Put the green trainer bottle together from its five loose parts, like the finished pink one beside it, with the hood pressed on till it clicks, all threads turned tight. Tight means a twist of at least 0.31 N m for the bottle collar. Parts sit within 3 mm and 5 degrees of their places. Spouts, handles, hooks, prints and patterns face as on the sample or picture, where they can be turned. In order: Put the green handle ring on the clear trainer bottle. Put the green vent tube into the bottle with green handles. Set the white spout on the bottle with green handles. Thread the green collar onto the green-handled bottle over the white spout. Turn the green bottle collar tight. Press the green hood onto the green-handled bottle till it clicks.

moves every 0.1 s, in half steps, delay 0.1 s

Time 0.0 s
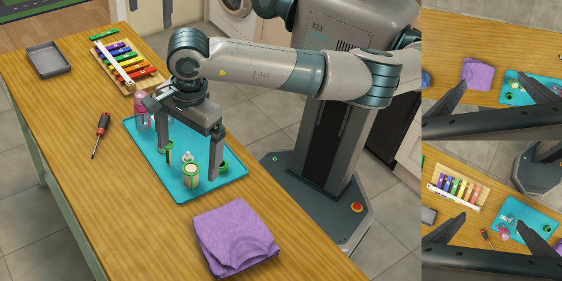C545 R463671549500600500577500436128e497596627 L494673409500600500423500564128e578620416

R502498501 L504498502
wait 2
R503500503498500499500
R501502507
R500504511496502498500e492526518
R498508514495502498500e489536524
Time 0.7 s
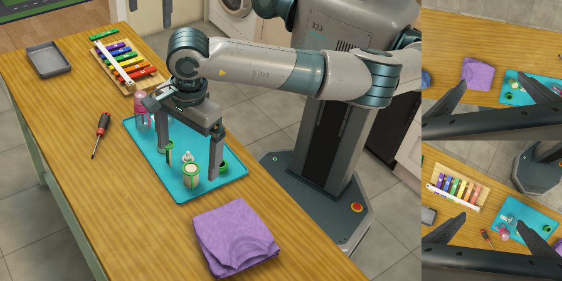C545 R463672549501600499577499436128e497596627 L494673409500600500423500564128e578620416

R497510516493502497500e487544529
R497512516493502497500e486548531
R497516516491502496500e484554530
R498520514491502496500e481564531
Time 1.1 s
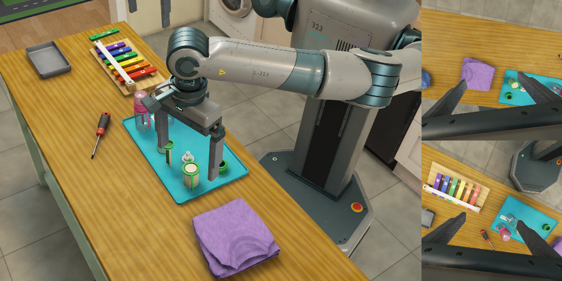C545 R462674552503600495576495435128e496603632 L494673409500600500423500564128e578620416

R499524513490500493500e477572531
R498526510490498493500e474578528
R498530504488496492500e470584523
R499532497490496493500e466588517
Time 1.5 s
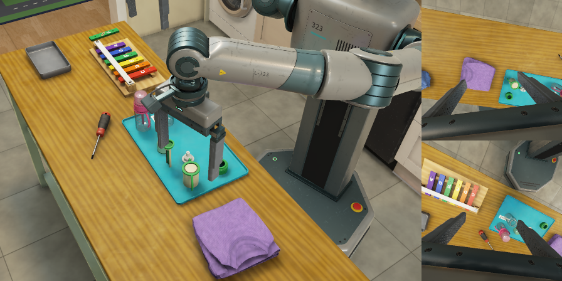C545 R461678554506599489576488436128e493614638 L494673409500600500423500564128e578620416

R500534491490494493500e460594510
R501534483490492493500e455598502
R500534476490490493500e452600494
R501534468490488493500e448600483
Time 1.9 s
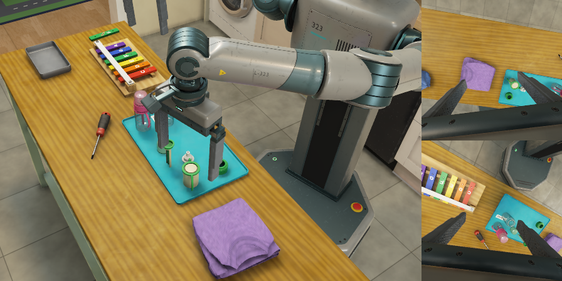C545 R460684552511598482577480440128e488629641 L494673409500600500423500564128e578620416

R503532460491484496500e444598473
R504528452493482497500e439594459
R506524443492480499500e438584448
R505518436494480499500e435576440
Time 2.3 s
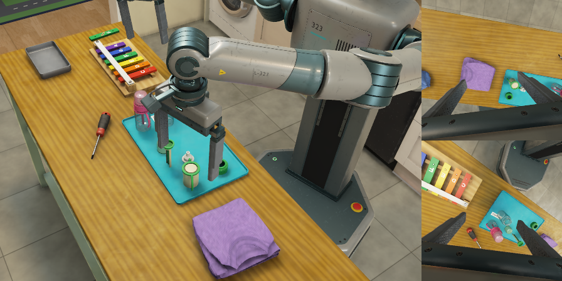C545 R460690545516596479582475448128e479645638 L494673409500600500423500564128e578620416

R507512431495478502500
R511506424497476503500
R518502418498474504500e435546407 Le494504504
R525498412500472504500e433538397
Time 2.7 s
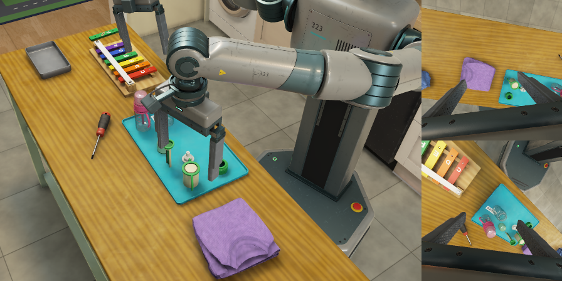C545 R461692535518596478587474458128e469657627 L494673409500600500423500564128e578620416

R533494407502470505500e436524390
R540490408504470506500e441512383
R545484411504470506500e447500379 L504498500
R547480416506470507500e453488382
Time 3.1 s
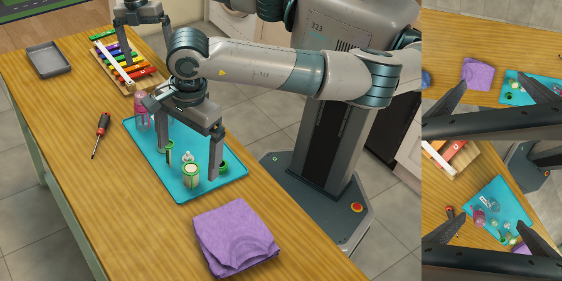C545 R466692518519597483594477475128e459662609 L494673409500600500423500564128e579620416

R546478422507470510500e463480384 Le494506504
R544474428508472512500e469474389
R542474436507474514500e477468397
R539472443509478515500e482464404
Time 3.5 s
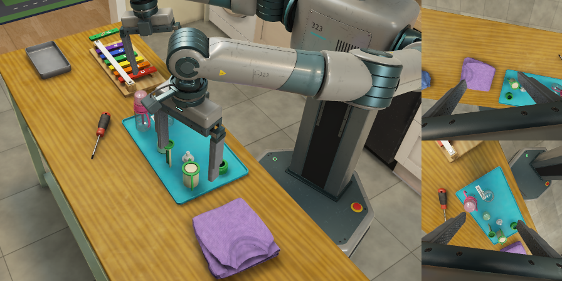C545 R473688505516598490598483490128e452659590 L494673409500600500423500564128e579620416

R536472450509480515500e489458409
R532474458507482514500e493462418
R528474462507484514500e497460430
R525478470505486513500
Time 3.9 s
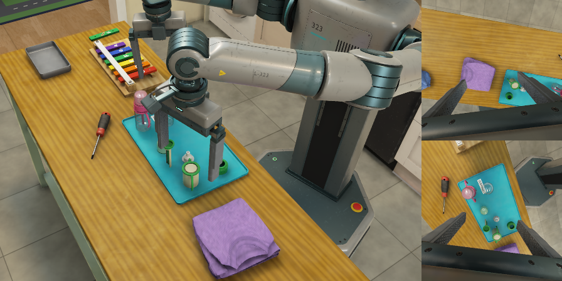C545 R479684497509600496600492501128e449652575 L494673409500600500423500564128e579620416

R520480476505490513500
R517482481504492511500e501478459
R516486485503494508500e501482468
R511490490e503484479
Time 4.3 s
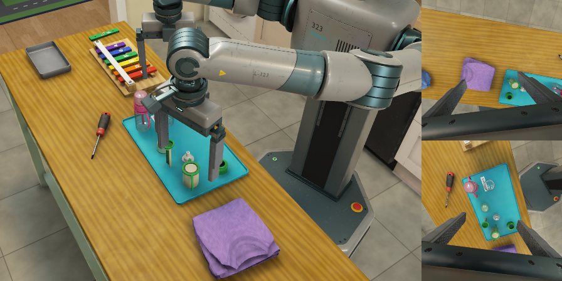C545 R481681493502600499600499507128e449647565 L494673409500600500423500564128e579620416

R509494495501496503500
hold
hold
R502498501500500500500
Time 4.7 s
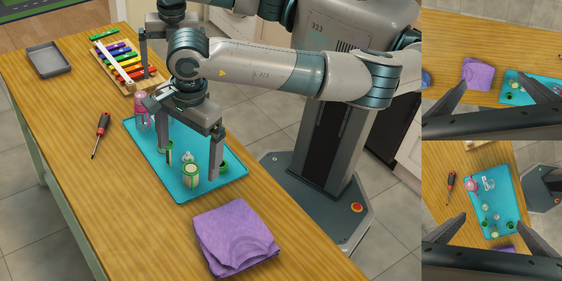C545 R482680492500600500600500510128e450644563 L494673409500600500423500564128e578620416

hold
hold
hold
R504496500
R506496501
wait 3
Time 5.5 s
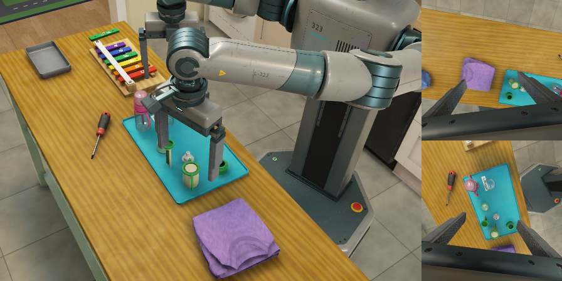C545 R483680492500600500600500509128e450644563 L494673409500600500423500564128e579620416

R508504486500498500460e501494487 L521498488
R515514467500494500460e504480477 L540498470
R525530441500486500460e506472457 L569498446
R532546420500480500500e508480433 L587498430
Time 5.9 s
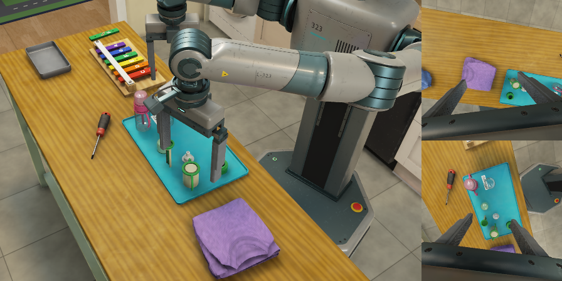C545 R483681490500600500599500510088e450643562 L496673408500600500423500564128e581620414

R537562405500472500500 L585498433
R536574396499466502500 L569498446
R537586398499460502500 L543498469
R536594402497458501500
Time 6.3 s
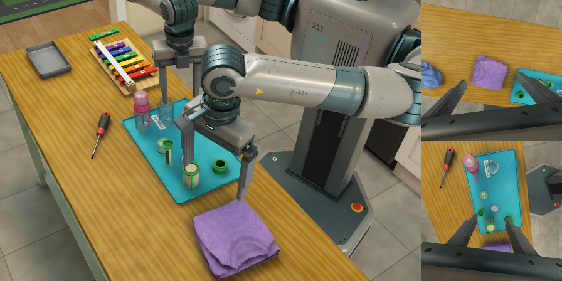C545 R489690475500600501597500525070e451642549 L510673397500600500423500564128e594619404

R533604412498458499500
R529608421498460499500
R523606440497468501500
R517598457497476501500
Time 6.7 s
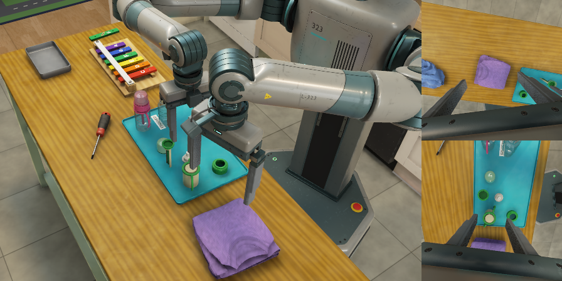C545 R494707460500600501588499547070e454651533 L512673395500600500423500564128e596620403

R511578476497484501500e505546478
R507558490e502530490
R503532497
hold
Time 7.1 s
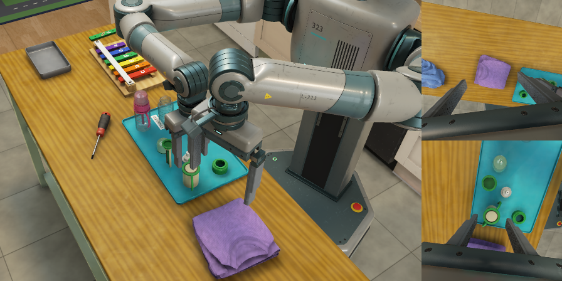C545 R496722454500600500582500557070e455659528 L512673395500600500423500564128e596619403

hold
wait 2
R502498501500498500500
hold
L504496502
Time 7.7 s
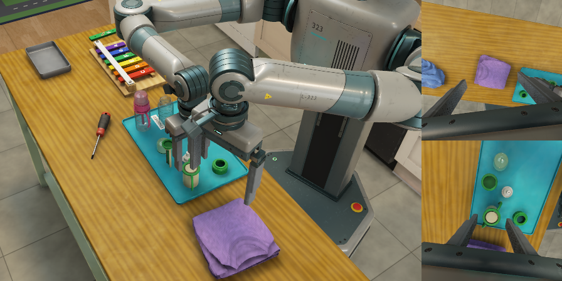C545 R496724454500600500582500557070e455660528 L512673395500600500423500564128e596619403

L505496502
hold
hold
hold
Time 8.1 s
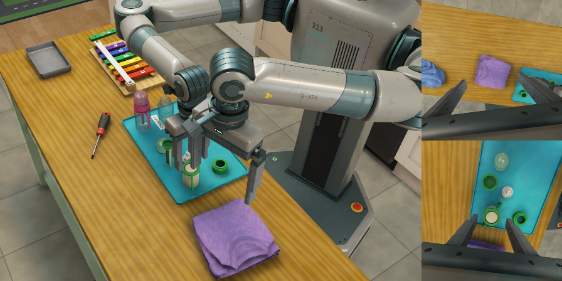C545 R496724454500600500582500558070e455660528 L512673395500600500423500564128e596619403

hold
R502516501
R502532501
R501542503
R502538501500500500486
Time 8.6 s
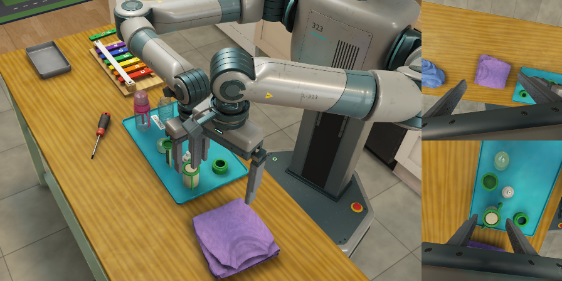C545 R496727454500600500582500558070e455661528 L512673395500600500423500564128e596619403

R502524501
hold
hold
R502500501500500500491
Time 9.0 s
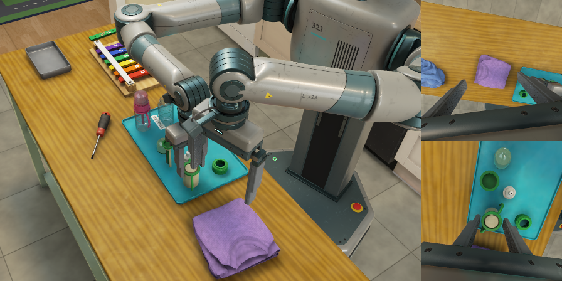C545 R496731454500600500582500558056e455664528 L512673395500600500423500564128e596619403

hold
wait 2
R502480501
R502458501
R501424503500498500500 L502498501
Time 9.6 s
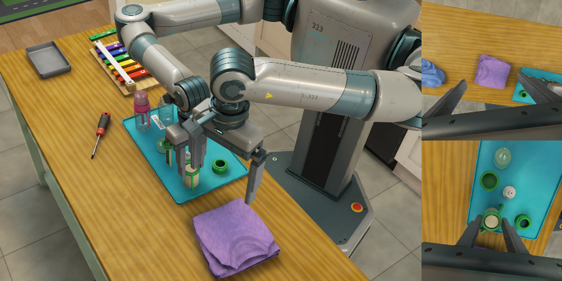C545 R496731454500600500582500558050e455664528 L512673395500600500423500564128e596619403

R499396506500494500500
R496376518500490500500
R492364532500484500500e496426523
R485366552500480500500e492428542
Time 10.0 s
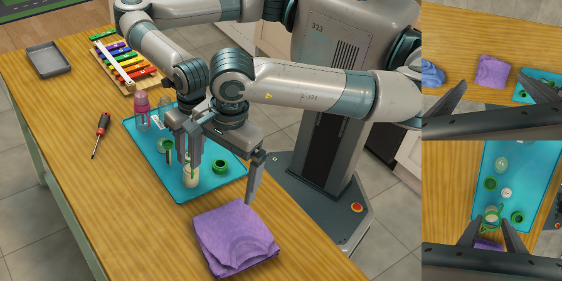C545 R495716455500600500580500560050e455657529 L512673395500600500423500564128e596619403

R478374572500478500500e489432563
R470396596500476500500e484448587
R463418615500474500500e485446614
R458446630502472501500e484466631
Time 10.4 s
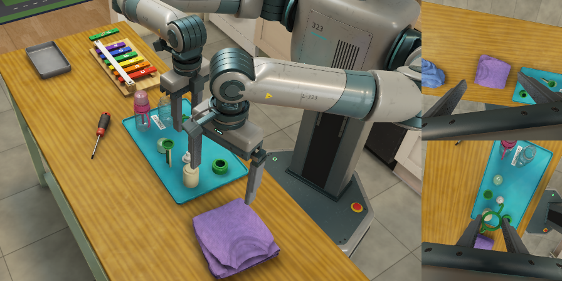C545 R492695465500600499572500569050e453645539 L512673395500600500423500564128e596619403

R456472636502472501500e486490641
R456500640502474501500
R455520638502476501500
R457542634502478501500
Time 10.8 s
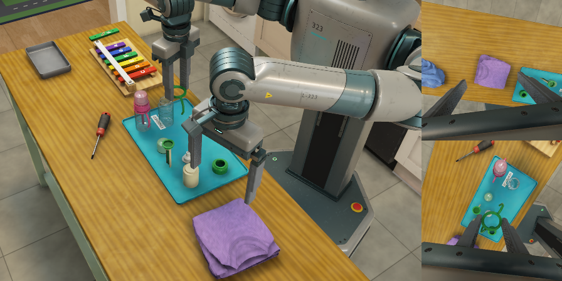C545 R484689487500600499560501580050e450641563 L512673395500600500423500564128e596619403

R461556625502478501500
R469564602503482499500
R478562578503488499500
R487554547502492501500
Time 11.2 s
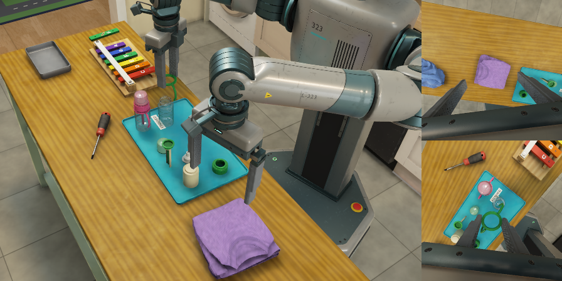C545 R477698508500600499550501587050e452650587 L512673395500600500423500564128e596619403

R495540526
R500524511
R500510504500500500500
hold
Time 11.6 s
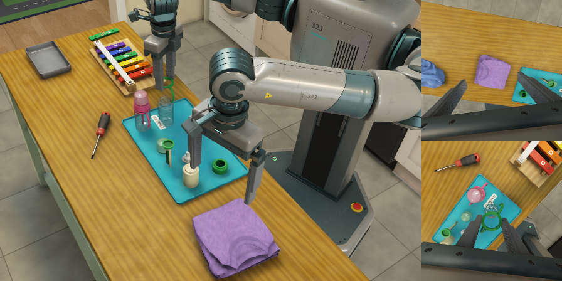C545 R475706515500600500546500589050e453654595 L512673395500600500423500564128e596619403

hold
hold
R503520499
R503542497
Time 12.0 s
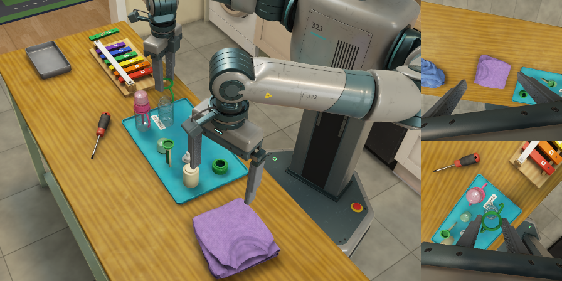C545 R475706515500600500547500588050e453654595 L512673395500600500423500564128e596619403

R503564499
R503570499e500522504
R504564502e501516507
R504552500
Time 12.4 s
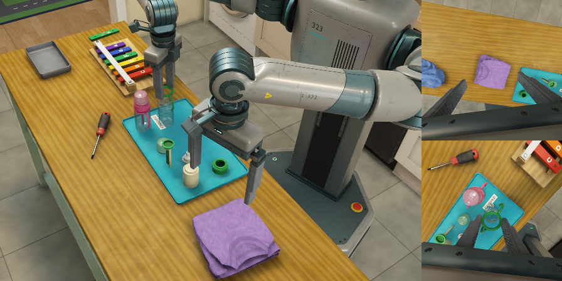C545 R475715514500600500547500588050e453657596 L512673395500600500423500564128e596619403

R504544500
R503536499
R502524501
R502512501500500500513
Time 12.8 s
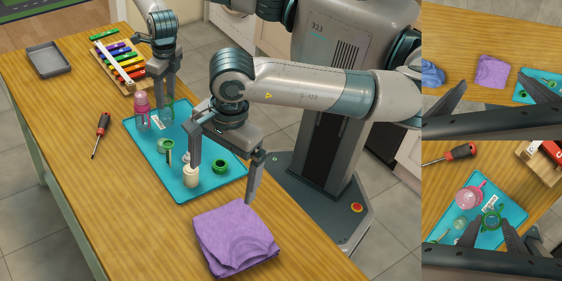C545 R475724514500600500547500588050e454659596 L512673395500600500423500564128e596620403

hold
hold
hold
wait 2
R503478499
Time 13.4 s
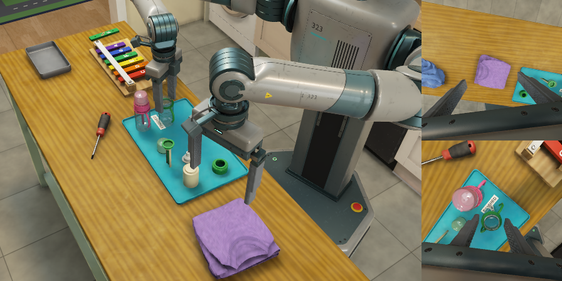C545 R475725514500600500547500588063e454660596 L512673395500600500423500564128e596620403

R503462499
R503448493
R503448484500496500492
R506454457500488500500
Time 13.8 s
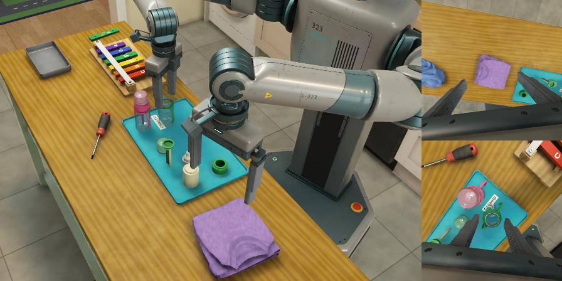C545 R475720514500600500547500588063e453659596 L512673395500600500423500564128e596620403

R511466428500476500500
R514478397499462502500
R515484375499450502500
R516490362499442502500e485488355
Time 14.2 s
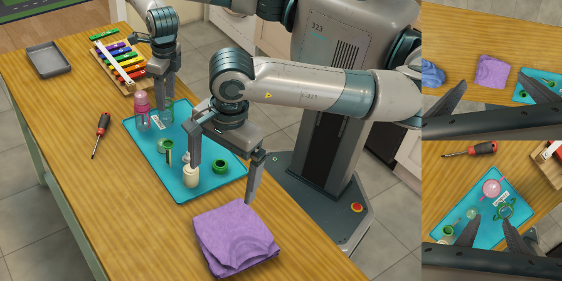C545 R476715501500600500533500594055e451656584 L512673395500600500423500564128e596620403

R517494361499440502500e493492352
R518500374497446501500e501498367
R517504391497458501500e506502391
R512512420498472499500 Le496504505
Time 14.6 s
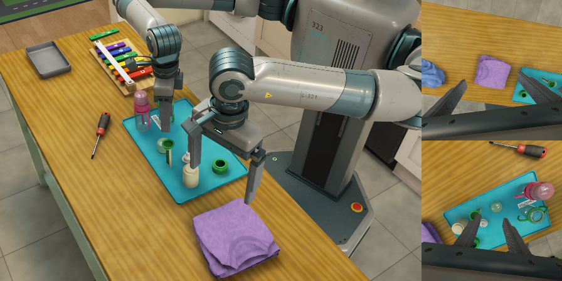C545 R479714479500600500500500600055e449655560 L512673395500600500423500564128e596619403

R508512444497484501500
R505506469
R504504486
hold
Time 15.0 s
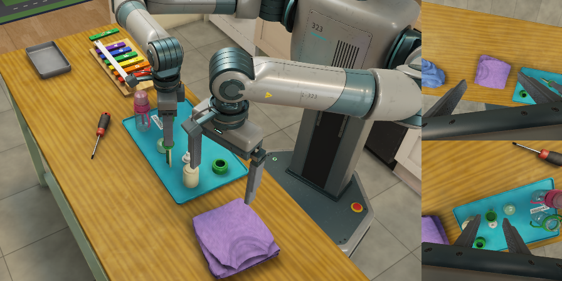C545 R480716470500600500491500600055e450655550 L512673395500600500423500564128e596619403

R503500499500500500500
R502498501
hold
R502506501
R502522501
R501536503
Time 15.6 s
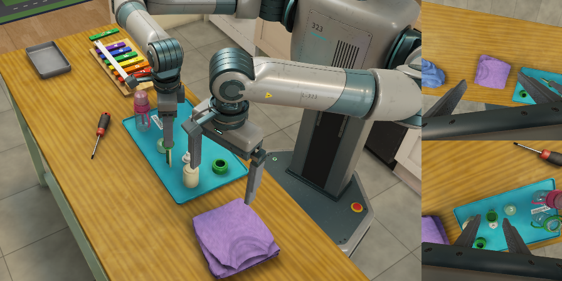C545 R479716469500600499491500600055e450655549 L512673395500600500423500564128e596619403

R501540503
R502532501502500501486
hold
R504506500500500500500
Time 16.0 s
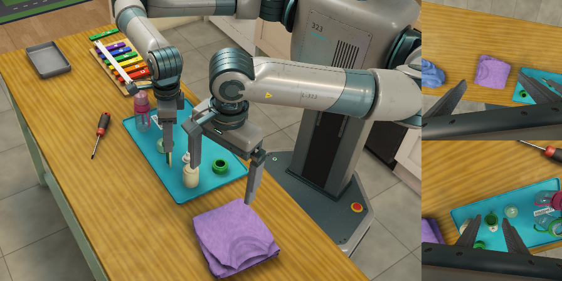C545 R479723470500600500491500600040e450659549 L512673395500600500423500564128e596619403

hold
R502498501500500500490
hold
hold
